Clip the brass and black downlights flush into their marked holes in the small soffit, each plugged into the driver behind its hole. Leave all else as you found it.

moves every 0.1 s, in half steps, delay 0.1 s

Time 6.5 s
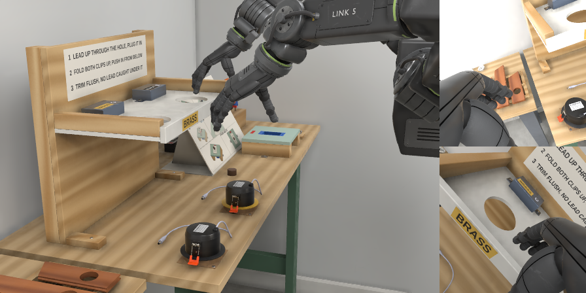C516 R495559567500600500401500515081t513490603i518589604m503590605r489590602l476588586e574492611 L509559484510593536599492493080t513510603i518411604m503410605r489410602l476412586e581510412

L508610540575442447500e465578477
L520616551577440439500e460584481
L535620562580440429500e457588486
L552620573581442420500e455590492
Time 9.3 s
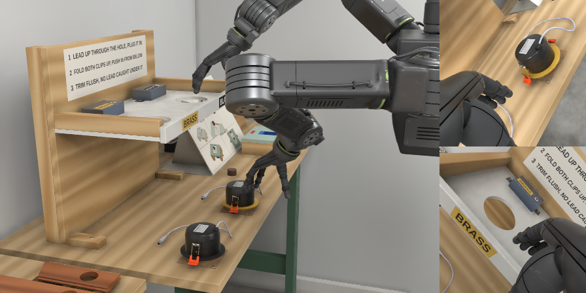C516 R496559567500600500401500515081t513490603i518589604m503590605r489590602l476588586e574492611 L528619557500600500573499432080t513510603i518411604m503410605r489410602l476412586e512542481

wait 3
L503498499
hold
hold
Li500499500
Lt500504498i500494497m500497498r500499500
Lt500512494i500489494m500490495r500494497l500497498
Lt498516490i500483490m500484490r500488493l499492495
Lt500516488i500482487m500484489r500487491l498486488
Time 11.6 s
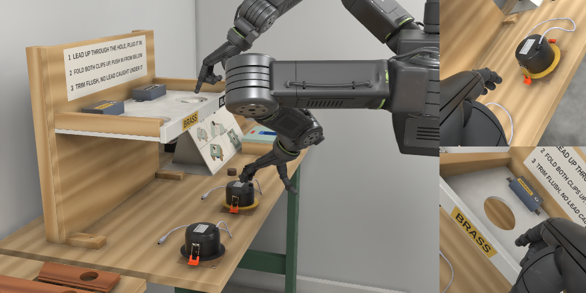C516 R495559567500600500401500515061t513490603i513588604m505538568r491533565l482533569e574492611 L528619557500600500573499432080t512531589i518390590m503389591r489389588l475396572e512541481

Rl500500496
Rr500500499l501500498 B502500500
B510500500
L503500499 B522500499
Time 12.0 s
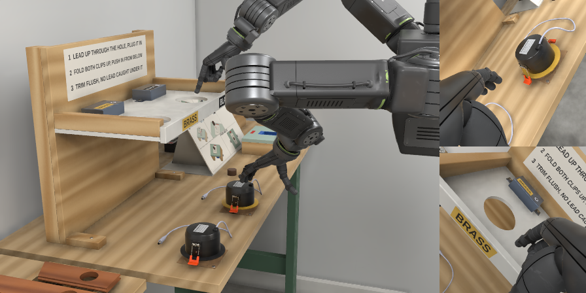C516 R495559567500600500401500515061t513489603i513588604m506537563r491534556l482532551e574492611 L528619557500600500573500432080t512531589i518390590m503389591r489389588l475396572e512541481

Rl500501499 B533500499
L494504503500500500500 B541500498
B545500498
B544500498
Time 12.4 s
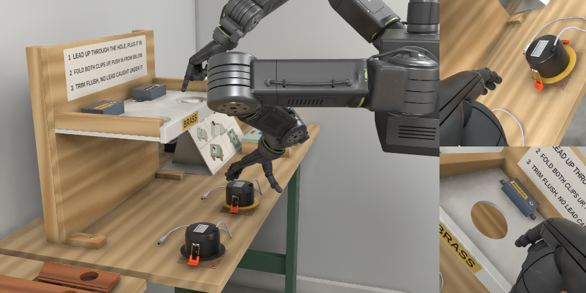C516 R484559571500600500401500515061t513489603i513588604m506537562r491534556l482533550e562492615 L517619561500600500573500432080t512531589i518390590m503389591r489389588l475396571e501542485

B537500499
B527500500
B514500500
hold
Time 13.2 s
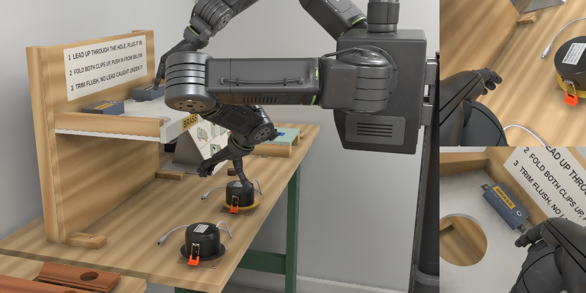C516 R470558577500600500401500515061t513489603i513588604m506537562r491534556l482533550e547492621 L502619567500600500573500431080t512531589i518390590m503389591r489389588l474396571e485542491

L509502543
L524500583e506512587
R507496499 L538500617e515518621
L542500631e522516625
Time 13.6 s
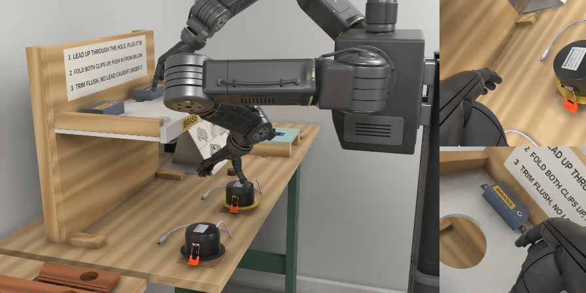C516 R468559577500600500401500515061t513489603i513588604m506537562r491534556l482533550e547492621 L502619572500600500573500431080t512531589i518390590m503389591r489389588l474395571e485543497

L540502634e533520626
L537502626e536518612
L527500589
L516500547
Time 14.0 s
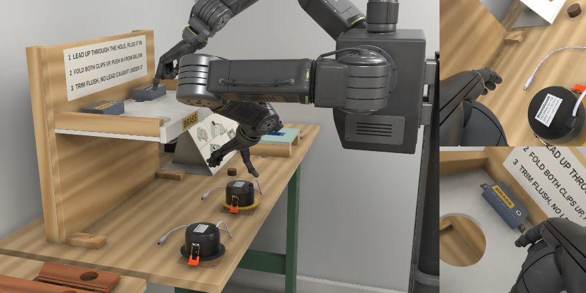C516 R469559577500600500401500515061t513489603i513588604m506537562r491534556l482533550e547492621 L508620593500600499573499431080t512531589i518390590m503389591r489389588l474395571e490545517

hold
hold
hold
hold
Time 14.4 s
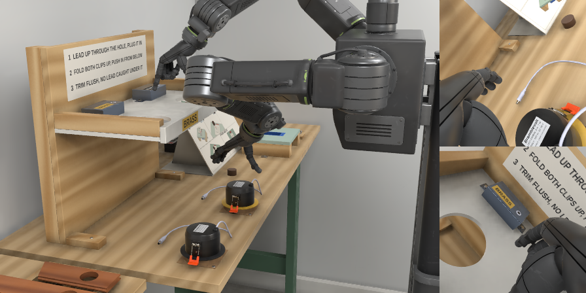C516 R469559577500600500401500515061t513489603i513588604m506537562r491534556l482533550e547492621 L510620599500600500573500431080t512531589i518390590m503389591r489389588l474395571e492547523

hold
L507528499t500497502i500503502m500503502r500503503l501503504
L510556498t500492507i500508507m500509507r500509507l502507508e507554504
L512568499t500489509i500511509m500512509r500513509l502511510e508574498
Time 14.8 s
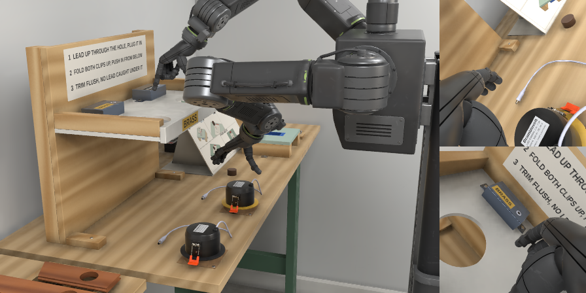C516 R469559577500600500401500515061t513489603i513588604m506537562r491534556l482533550e547492621 L510622600500600500573500431080t512530590i518392591m503391592r489391590l475397573e492547523

L508560498t500491507i500512509m500512509r500513509l501511509
L504548497t500494504i500508505m500510507r500506504l500504504
L504540497t500496502i500507504m500506503r500505503l500503502
L503526499t500495502m500504501r500503502
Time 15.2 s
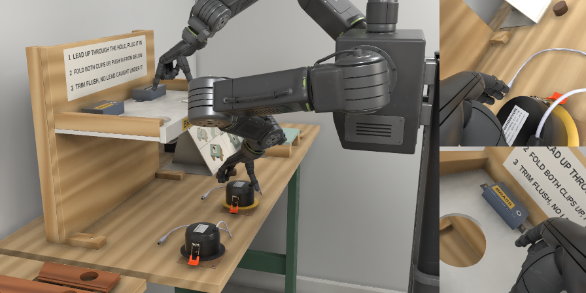C516 R469559577500600500401500515061t513489603i513588604m506537562r491534556l482533550e547492621 L511632599500600500573500431080t512519599i518404601m503405603r489404599l476407582e493557523

L503514499t500495502i500503501l500502501
Lt501491502i500509503m500505501
Lt500502499i500501500m500500501r500501500
Lt500496501i500501500m500499500
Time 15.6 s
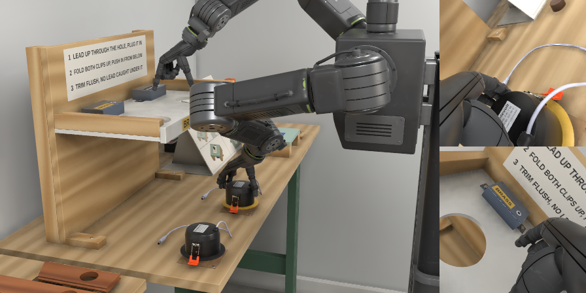C516 R469559577500600500401500515061t513489603i513588604m506537562r491534556l482533550e547492621 L511635600500600500573500431080t513511602i517412604m503410604r489407601l476410583e494560523

Lt500482504i500506502m500503501
Lt500497502i500502502m500505501r500506502l500504503
Lt500498501i500506501m500510501r500511502l500508505
L501498498t500509497i500502500m500512500r500511501l500508505
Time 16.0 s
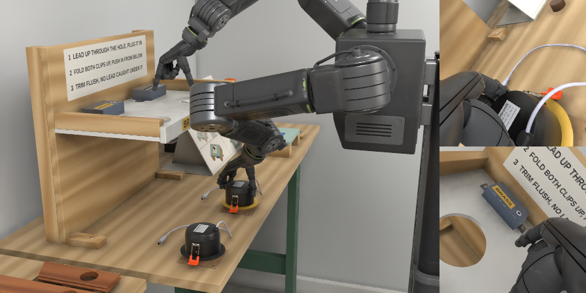C516 R469559577500600500401500515061t513489603i513588604m506537562r491534556l482533550e547492621 L511635600500600500573500431080t512506604i518413605m503413605r490411602l476412585e494560523

Lt500492501i500509502m500503501l500506503
Lt501474502i500515503m500504501
Lt502460500i499522502m500507501
Li499522501m500510500
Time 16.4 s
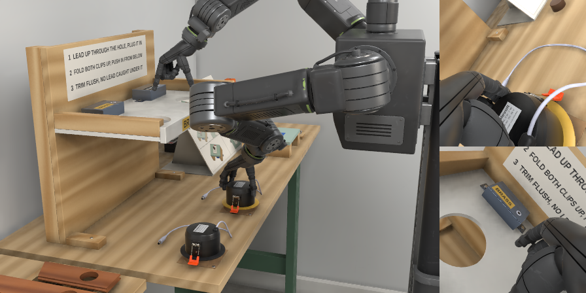C516 R469559577500600500401500515061t513489603i513588604m506537562r491534556l482533550e547492621 L511635599500600500573500431074t513505604i518418606m503417606r490419602l476419589e494560523

Lt502459499i499529498m500517498r500504500l500503502
Lt501460499r500506500l500505502
Lt501459499r500506500
Lt501457499i499526499m501515499r500505500
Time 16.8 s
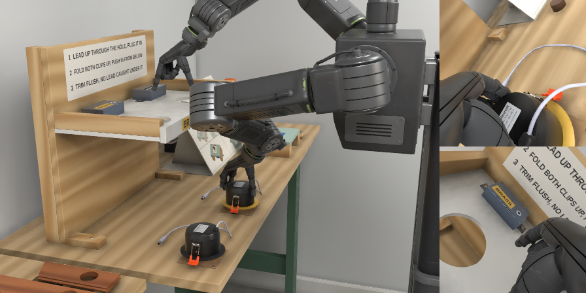C516 R469559577500600500401500515061t513489603i513588604m506537562r491534556l482533550e547492621 L511634600500600500573500431073t513505605i518420605m503419605r489422602l476423591e494560523

hold
L502496496
L491478491
L477460483
L444462466502502501500e473464449
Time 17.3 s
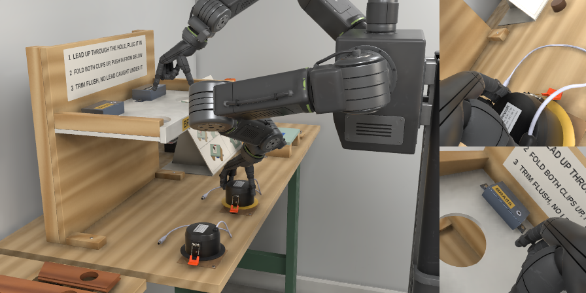C516 R469559577500600500401500515061t513489603i513588604m506537562r491534556l482533550e547492621 L510633599500600500573500431074t513505605i518419605m503419605r489422602l476424591e494559522

L412478444500504500500e467464426
L388494429500506500500e466466410
L383504427500506500500t500458499r501505500e472474408
L399516438
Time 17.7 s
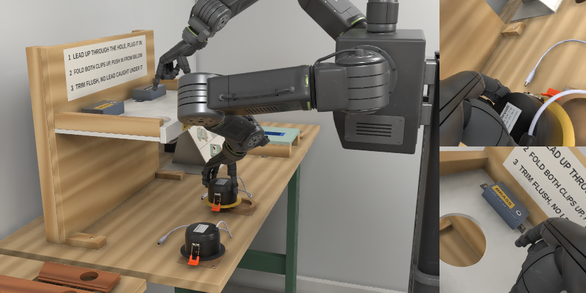C516 R469559577500600500401500515061t513489603i513588604m506537562r491534556l482533550e547492621 L496630591500600500571500430074t513505605i518419605m503419605r489422602l476424591e489554512

L426528452500504500500
L458536473
L481536488
L497526496
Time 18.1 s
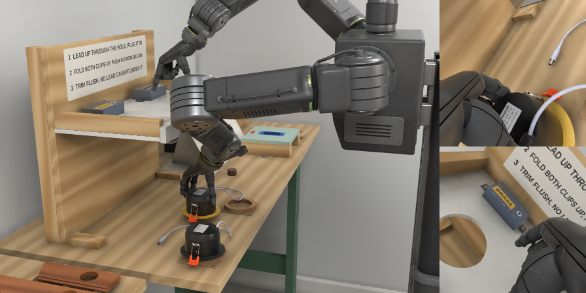C516 R469559577500600500401500515061t513489603i513588604m506537562r491534556l482533550e547492621 L484634584501600500569500428074t513505605i518419605m503419605r489422602l476424591e486553502

hold
hold
hold
L501502498t499468501i499520500m501512500r500504500
Lt499490502i499507501m500504500r500501500
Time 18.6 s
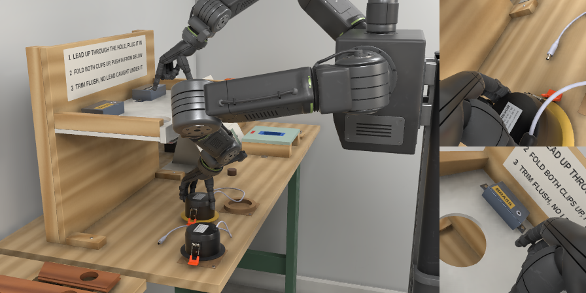C516 R469559577500600500401500515061t513489603i513588604m506537562r491534556l482533550e547492621 L484637583500600500569500428074t513505605i518419605m503419605r489422602l476424591e487556502

Lt500501500i500499500m500499500r500499500l500499500
Lt500501499i500499500m500499500r500499500
Lt500501499i500499500m500498500r500498500l500499500
Lt500502499i500498500m500498500r500497500l500498499
Lt499503498i500497500m500497500r500496500l500497499
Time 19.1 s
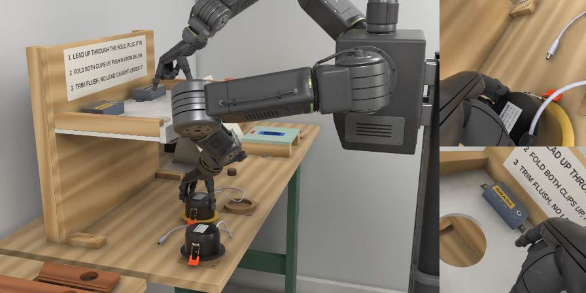C516 R469559577500600500401500515061t513489603i513588604m506537562r491534556l482533550e547492621 L484637583500600500569500428079t513508604i518417605m503416605r489421602l476423591e487556502

Lt500501499l500497499
Lt500499500r500499500
Lt500497501
Lt500496502
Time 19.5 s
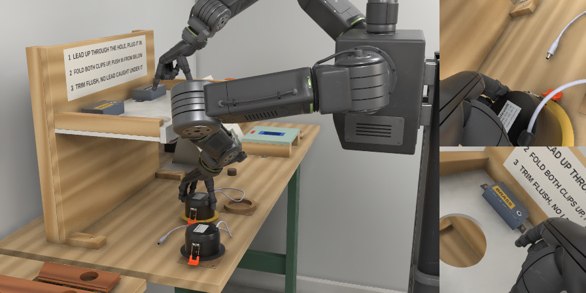C516 R469559577500600500401500515061t513489603i513588604m506537562r491534556l482533550e547492621 L484637583500600500569500428080t513510603i518413605m503414605r489417602l476420590e487556501

hold
L503494499
L503474499i500501500
L502450501500498500500e495464497
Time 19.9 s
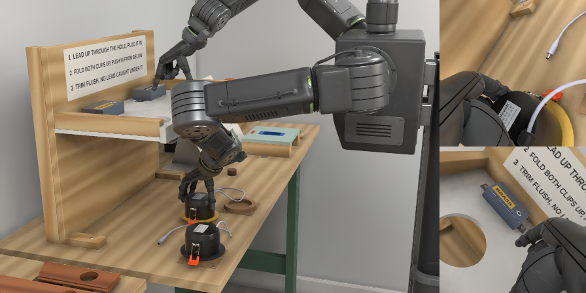C516 R469559577500600500401500515061t513489603i513588604m506537562r491534556l482533550e547492621 L484637583500600500569500428080t513507604i518413605m503414605r489417602l476420590e487556501

L501442514503494499500e496464507
L502450530506486497500t500501500i500497500m500497500r500497500l500498499e500476521
L503474558513474493500t500504499i500495498m500495499r500492500l500494497e508508540
L503496585517464489500t500505498r500492499l500492496e518536564
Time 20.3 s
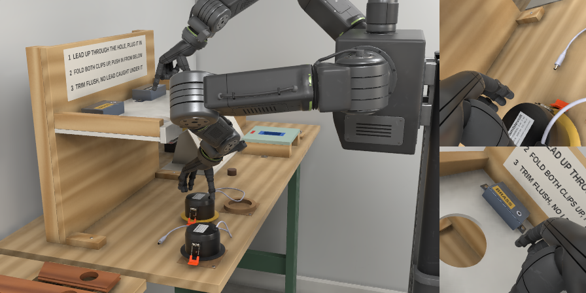C516 R469559577500600500401500515061t513489603i513588604m506537562r491534556l482533550e547492621 L484629585501600501572500430080t513506604i518414605m503413605r489417602l476420590e486551502

L503516606520456488500l500494497e529554586
L504524616523452487500t500503499i499499500r500498500l500495497e541566594
L505528618525448486500e552570602
L505528614524450488500e562580592
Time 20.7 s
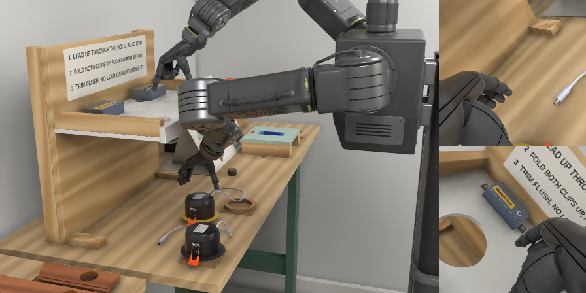C516 R469559577500600500401500515061t513489603i513588604m506537562r491534556l482533550e547492621 L484630601506599512585501448080t513511603i518409603m503409604r489409601l476412586e490558514

L505520580518464491500e551564566
L504512543
hold
hold
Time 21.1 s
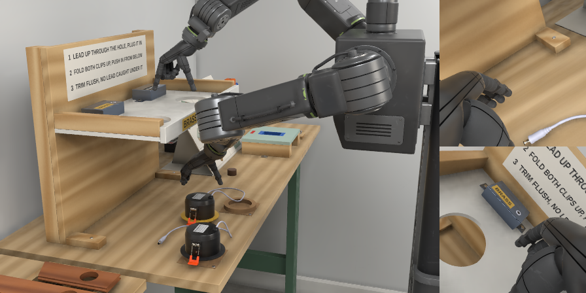C516 R469559577500600500401500515061t513489603i513588604m506537562r491534556l482533550e547492621 L485634616509597523595499468080t513512603i517409604m503409604r489408602l476411585e498568526

L501498498502498501500
hold
hold
hold
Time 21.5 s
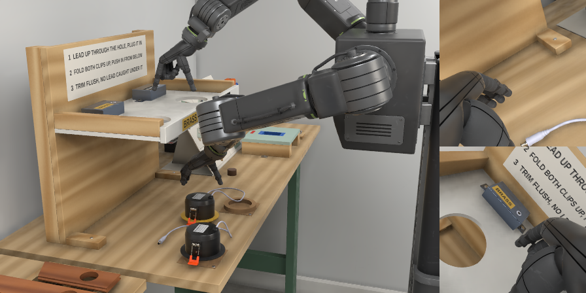C516 R469559577500600500401500515061t513489603i513588604m506537562r491534556l482533550e547492621 L484634617508597524595500469080t513512603i517409604m503409604r489408602l476410585e499568526

Lm501501500
Li499500500m500513500r500507501l500501501
Lt500499500i497501500m501539490r500533498l501518506
Li496501500m501549470r502554476l504545499
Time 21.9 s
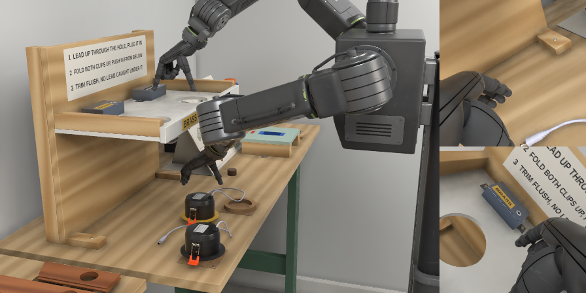C516 R469559577500600500401500515061t513489603i513588604m506537562r491534556l482533550e547492621 L485634617508597524595500469080t513512603i517409604m503412604r489410602l476411585e499569526

Li497501500m502535463r503546460l506553475
Lm501515474r502522459l504534462
Lr501504477l502511470
Lm500502494l500501488
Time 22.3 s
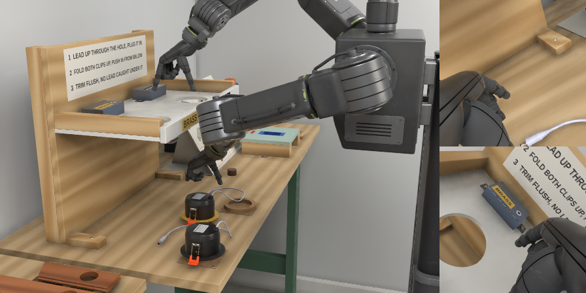C516 R469559577500600500401500515061t513489603i513588604m506537562r491534556l482533550e547492621 L485634617508597524595500469062t513511603i513411604m505462569r492467565l482467565e499569526

Lm500501495l501500498
R500500496500502500500t500503501i500497501 L502500496t499493501i499507501r500500499l500500497
R491514484503514499500t500508501i500492499e474514477 L500508491500502500500t500489499i500514495
R479528471506528497500t500510498i500488493e452526454 L499518486t500485493i500517489e500520487
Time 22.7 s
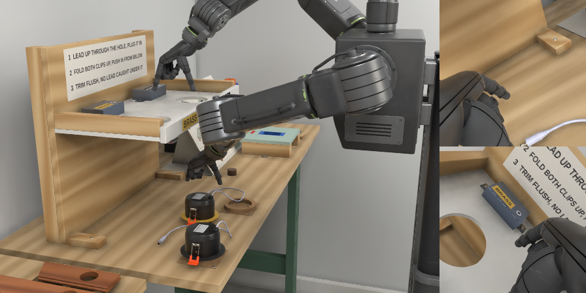C516 R469559577500600500401500516060t513490603i513587605m506537562r491534556l482533550e547492621 L484634617508597524595500469058t513509603i513413604m505463563r492466556l482468552e499569526

R469540461509540496500t500511492i500488488e433540438 L494524481t500486487i500512487e501528480
R463544455511544497500t500511487i500490488e429548429 L493528478502502501500t500489489i500510492e504532480
R461546454511546497500t500510489i501490493e432552419 L493528478502504501500t500489494i501510498e501526480
R463546455511546497500t500512493i501490497e436558416 L495528479t501489498i501505500
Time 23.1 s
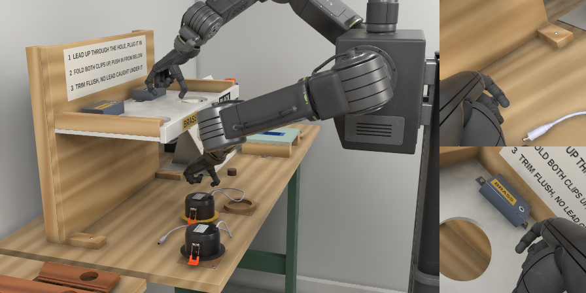C516 R464564572503600504406502533036t513505597i513570594m506537562r491534556l482533550e539497612 L484638614508597524595500468030t513491592i513433592m505464562r492466556l482468550e499572524

R466546457511546497500t501511497i501495499e439568414 L495528479500504500500t501495499i501505500
R468544458510542498500t501506499i501495500e445574419 L496526482i500504500
R477532470507530499500i500496500e461560441 L498518487
Lt500499500i500502500
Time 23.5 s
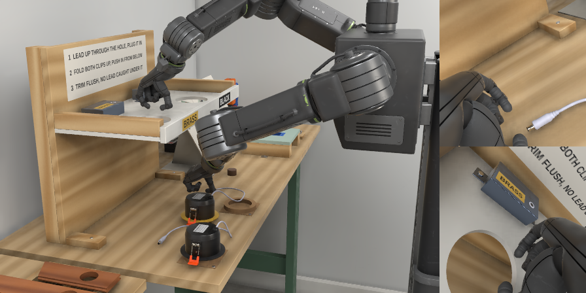C516 R458572566507599508418501557019t514517590i514561591m506537562r491534556l482533550e528506599 L483643611509597524594500466018t514483590i514440592m505464562r492466556l482468550e499575521

R498504495502506501500t500501500 L502502496t500496500
Rt500503500 Lt500499500i501502499
Rt500501500i501498500 Lt500494498i501507497m500500498r500500498l501499498
Rt500506498i501492497m500500498r500500498l500500499 Lt500499500i500501500m500499500r500500499l501500500
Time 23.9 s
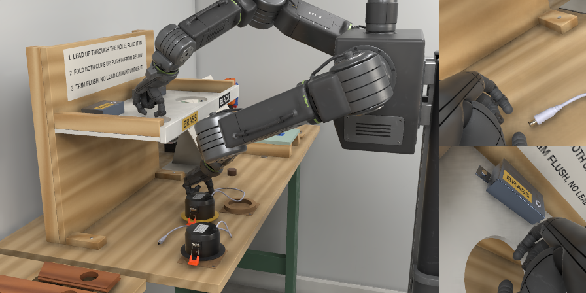C516 R456574564508599509422500562016t514519590i514558591m506537562r491534556l482533550e526510595 L482644610509597524594500466015t514481590i514443592m505464562r492466556l482468550e499575520

Rt500501500i500499500m500499500r500500499l500499500 Lt500496499i500503499m500500499r500500499l500500499
Rt500501500i499503501l500500501 L500498500t500501501i499496501m500500501r500500501l500500501
R504498500t500499501m500500501r500500501 L500498500
hold
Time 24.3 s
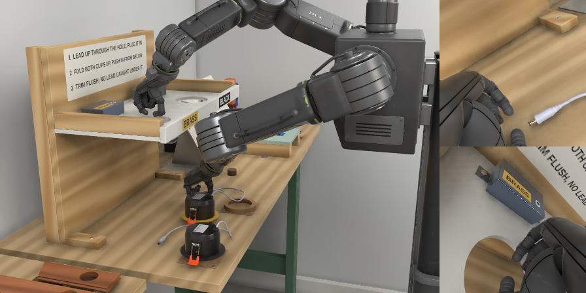C516 R456574564508599509422500562012t514522590i514556591m506536562r491534555l482533550e526511595 L482644610509597524594500466010t514477590i515445590m505463561r492466555l482467549e499575520

hold
R504498500 L501498498
hold
hold
hold
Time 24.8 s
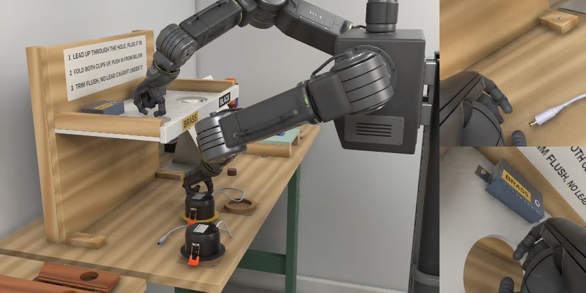C516 R456574564508599509422500562014t514521591i514558592m506537562r491534556l482533550e526510595 L482644610509597524594500466013t514479590i514442591m505463562r492466556l482467550e499575520

L507506513500502500500e514516512
L512514524e525528520
L514520533e535534528
L516524529500502500500e533532527
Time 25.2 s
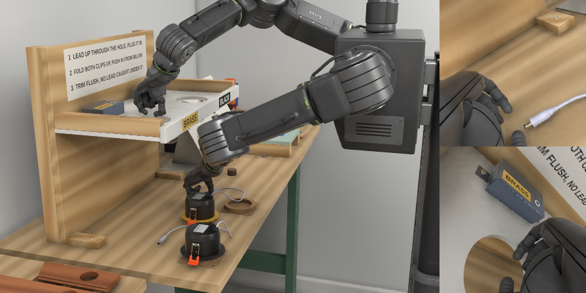C516 R456574564508599509422500562014t514521591i514558592m506537562r491534556l482533550e526510595 L483645613509597524594500465013t514479590i514442591m505463562r492466556l482467550e500577521

L511522522e529528522
L509520514e524524515
L504514505
hold
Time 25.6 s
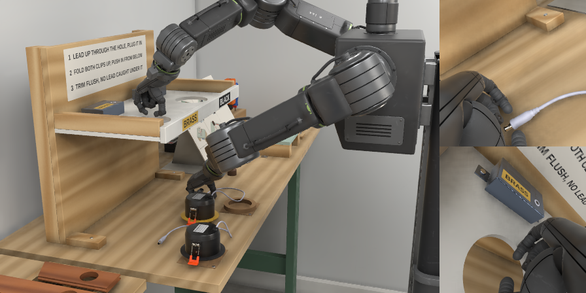C516 R456574564508599509422500562014t514521591i514558592m506537562r491534556l482533550e526510595 L484649616510597524593500464013t514479590i514442591m505463562r492466556l482467550e505582525

L503502499
Li500500501
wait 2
Lt500496501i500505501
hold
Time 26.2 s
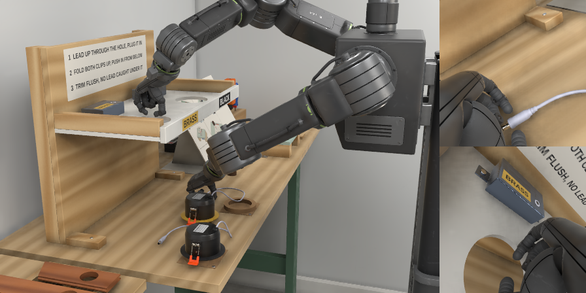C516 R456574564508599509422500562014t514521591i514558592m506537562r491534556l482533550e526510595 L484649616509597524594500465013t514479590i514443591m505463562r492466556l482467550e506583525

Lt500496500
Li500505500
Lt500498500i501505500
Lt500498500i501505500
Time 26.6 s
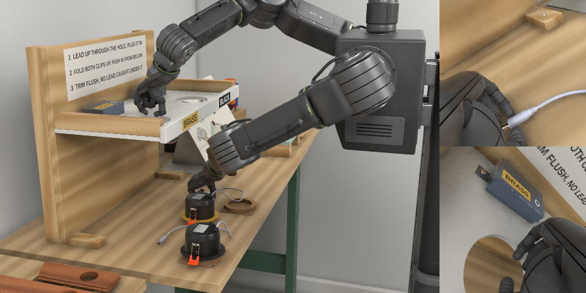C516 R456574564508599509422500562014t514521591i514558592m506537562r491534556l482533550e526510595 L484649616509597524593500465006t514475590i515449592m505464562r492466556l482467550e506583525

Lt500497500i500505500
Li500505500
Lt500501500i500501500
Lt501498499i501503498m500500499r500500499l500500499
Lt501495497i501505496m500500497r500500497l501500498
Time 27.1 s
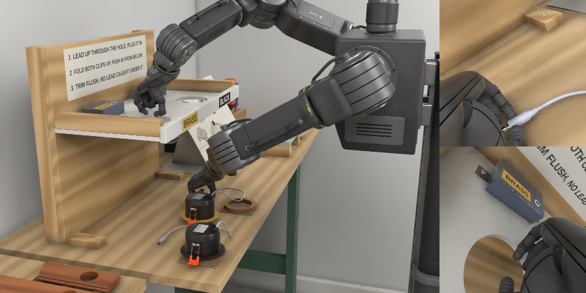C516 R456574564508599509422500562014t514521591i514558592m506537562r491534556l482533550e526510595 L484649616509597524593500465002t515473590i515453592m505464562r492466556l482467550e506583525

Lt500494497i501506496
Lt500493497i501507497m500500497l501500498
Lt500495499i501505499m500500497r500500498l500500498
Lr500500498l500500498
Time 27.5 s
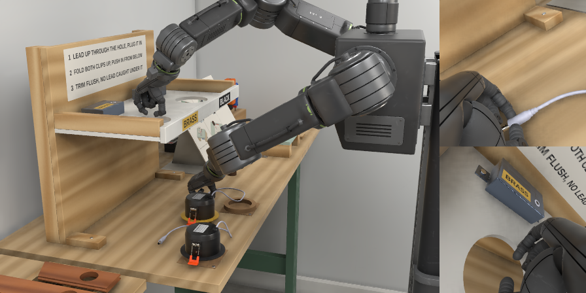C516 R456574564508599509422500562014t514521591i514558592m506537562r491534556l482533550e526510595 L484649616509597524594500465001t515472589i516454590m505463559r492466553l483467548e506583525

Li501505498m500500497r500500498l500500498
Lt501494498i501506497r500500498l500500498
Lt501493497m500500498r500500498
L503498499m500500498r500500498l500499498
L502480496502500501500m500499498r500499498e498504490
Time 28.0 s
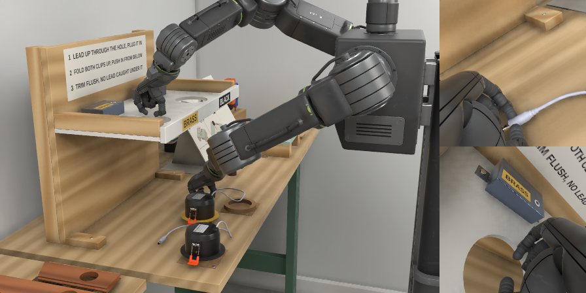C516 R456574564508599509422500562014t514521591i514558592m506537562r491534556l482533550e526510595 L484649616509597524594500465001t515472590i516454591m505463555r492467550l482467545e506583525

L501460494506498501500e491506475
L498438478520494501500t500496499i500504498l500499499e478512443
L497428462536488501500t500497499r499499499e471516414
L494422447550482499500t500496499
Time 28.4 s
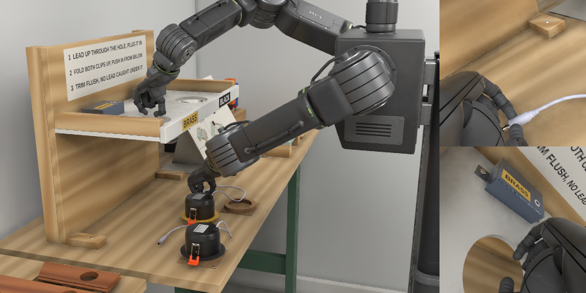C516 R456574564508599509422500562014t514521591i514558592m506537562r491534556l482533550e526510595 L484644616509596527594501465001t515472590i516454591m505462553r492466548l482466543e504584522

L494420438559480500500t501495497i501505497r500499499
L492422434564480500500t501494497i501506497r500499500
L489424431565480501500t501493497
L486428429565478501500r500499500e522542385
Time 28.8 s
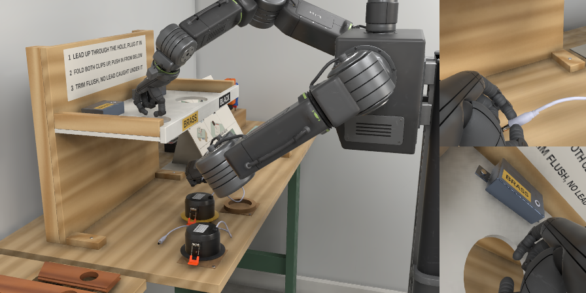C516 R456574564508599509422500562014t514521591i514558592m506537562r491534556l482533550e526510595 L483631608505584555597510477001t515472590i516454591m505462553r492465547l482465543e501588503

L483434425565478501500t501492497i502507496e534542393
L479440423565478501500e544542399
L479446421565478501500
L475450419565478501500
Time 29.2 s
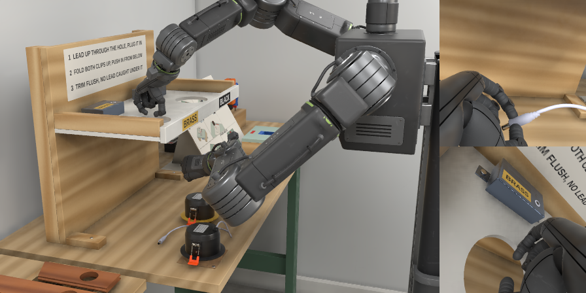C516 R456574564508599509422500562014t514521591i514558592m506537562r491534556l482533550e526510595 L479620597496559581599515494001t514472590i518454591m505462553r492464547l482465543e505595485

L475452419565478501500
L472452420564478502500e607566448
L471454419564478502500e629574471
L467452421564478502500e645578500
